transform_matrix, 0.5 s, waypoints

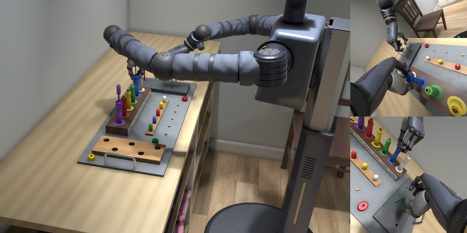R 541 -137 103, 11 6 -99, 87 47 13, 12, tips 18 27 106, 17 66 108, 7 43 74, -10 40 66, -21 40 59. L 626 41 141, 3 -2 -100, 36 93 0, 17, tips 15 -31 124, 23 -62 125, 7 -63 125, -10 -43 56, -22 -41 51. Base. Camera -101 1437 854, 31 -81 -50, -92 -39 5
right matrix: -0.475 0.873 0.113 0.541 0.880 0.471 0.062 -0.137 0.001 0.129 -0.992 0.103; gripper: 0.012; thumb: 0.018 0.027 0.106; index: 0.017 0.066 0.108; middle: 0.007 0.043 0.074; ring: -0.010 0.040 0.066; little: -0.021 0.040 0.059
left matrix: -0.933 0.358 0.034 0.626 0.358 0.934 -0.016 0.041 -0.037 -0.003 -0.999 0.141; gripper: 0.017; thumb: 0.015 -0.031 0.124; index: 0.023 -0.062 0.125; middle: 0.007 -0.063 0.125; ring: -0.010 -0.043 0.056; little: -0.022 -0.041 0.051
base: 0.000 0.000 0.000

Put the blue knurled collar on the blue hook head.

right matrix: -0.475 0.872 0.113 0.540 0.880 0.471 0.063 -0.137 0.001 0.130 -0.992 0.103; gripper: 0.013; ring: -0.010 0.041 0.065; little: -0.021 0.039 0.059
left matrix: -0.909 0.415 0.032 0.624 0.414 0.910 -0.018 0.040 -0.037 -0.003 -0.999 0.141; gripper: 0.002; thumb: 0.015 -0.044 0.120; index: 0.022 -0.056 0.123; middle: 0.006 -0.056 0.122; little: -0.021 -0.041 0.051
